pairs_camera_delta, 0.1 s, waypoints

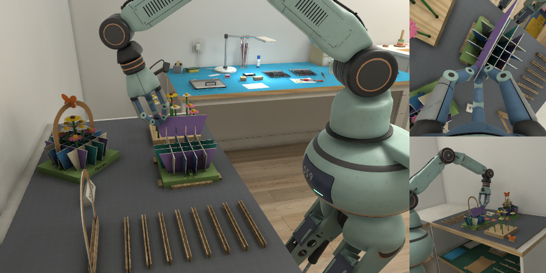R -128 -46 905, 32 82 47, 24 41 -88, 0, tips 0 -7 146, 5 5 146, -5 5 146. Base. Camera 486, 0 -91 -41

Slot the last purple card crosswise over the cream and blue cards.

position x=+1 y=-1 z=+0 rotation rx=+0.0 ry=+0.3 rz=+0.0 grip=+27 thumb thumb_x=+0 thumb_y=+24 thumb_z=-16 index index_x=-26 index_y=-17 index_z=-22 middle middle_x=+26 middle_y=-16 middle_z=-23 | base forward=+0 left=+0 turn_left=+0.1
